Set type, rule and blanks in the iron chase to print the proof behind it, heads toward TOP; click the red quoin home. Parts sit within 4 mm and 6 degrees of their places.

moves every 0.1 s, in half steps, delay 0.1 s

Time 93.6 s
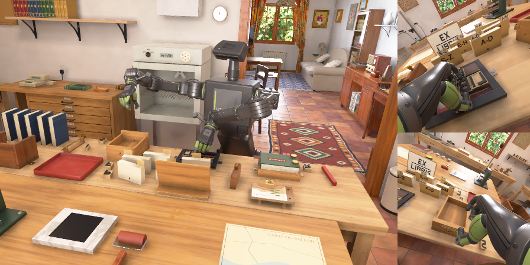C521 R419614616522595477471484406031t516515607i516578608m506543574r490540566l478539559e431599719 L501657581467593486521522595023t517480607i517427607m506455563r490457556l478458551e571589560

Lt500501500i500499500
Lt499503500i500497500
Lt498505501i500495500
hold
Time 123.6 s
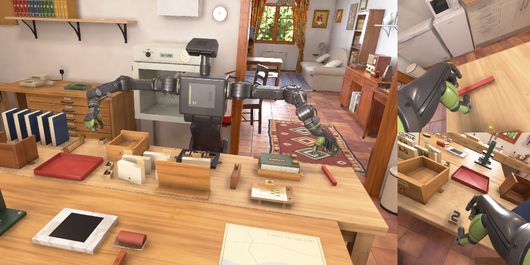C521 R370648626532594491483496402030t516516607i516579608m506543574r490540566l479539560e382601726 L647640545498596471400500507031t516485608i516421608m506457574r490460566l479461560e632590638

hold
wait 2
R502498501
hold
hold
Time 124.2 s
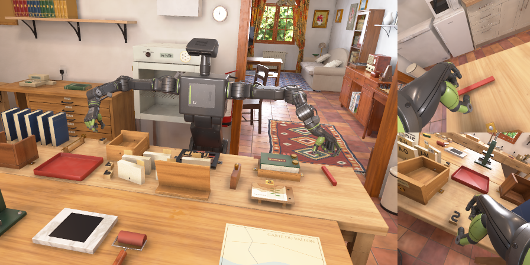C521 R370648626531594491483496402030t516516607i516579608m506543574r490540566l479539560e382601726 L647640545498596471400500507031t516485608i516421608m506457574r490460566l479461560e632590638

hold
R504506495
R508514488
R513524482500502500500
R514532480
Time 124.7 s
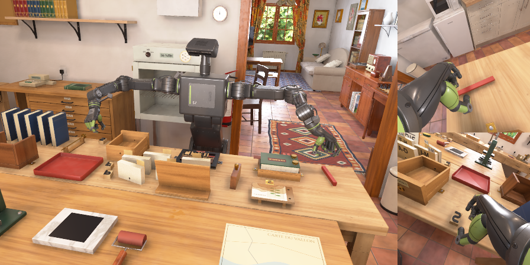C521 R371650625531595491483496402030t516516607i516579608m506543574r490540566l479539560e382601725 L647640545498596471400500507031t516485608i516421608m506457574r490460566l479461560e632590638

R515538483
R511536485
R506530492
R501520498
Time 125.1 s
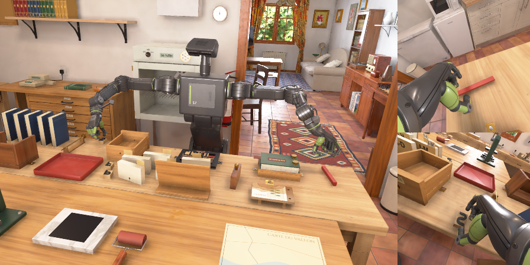C521 R374658621531594491482496402030t516516607i516579608m506543574r490540566l479539560e381600721 L647640545498596471400500507031t516485608i516421608m506457574r490460566l479461560e632590638

R499510502
hold
hold
Rt501503499i501495500
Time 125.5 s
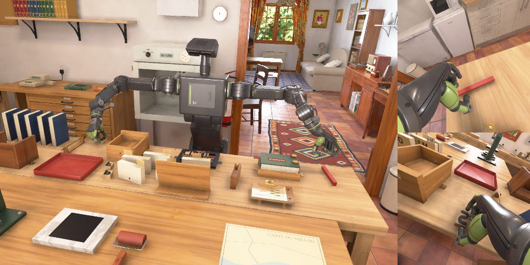C521 R374661621531595490482496402030t516516607i516579608m506543574r490540566l479539560e380600720 L647640545498596471400500507031t516485608i516421608m506457574r490460566l479461560e632590638

Rt501504499i500495500
Rt501505499i500495500
Rt500505500i500495500
Rt500499500i500499500
